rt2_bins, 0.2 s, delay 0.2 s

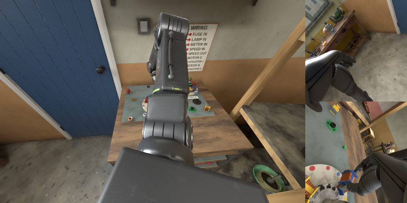R 153 -586 956, 12 23 -96, -87 49 1, 14, tips 13 22 104, 13 59 105, 5 38 53, -8 36 47, -18 35 43. L 504 262 1066, 0 0 -100, -100 0 0, 81, tips 13 10 103, 18 -89 104, 3 -90 105, -11 -90 102, -24 -88 86. Base. Head -75 43. Camera 74 -81 1406, 19 -71 -68, -97 -26 0

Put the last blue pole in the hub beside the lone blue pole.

0 127 128 124 128 128 128 255 128 128 128 128 128 128 128 128 128 128 128 128 128 128 128 128 128 128 128 128 128 0 128 128 128 128 128 128 128 128 128 128 128 128 128 128 128 128 128 128 128 128
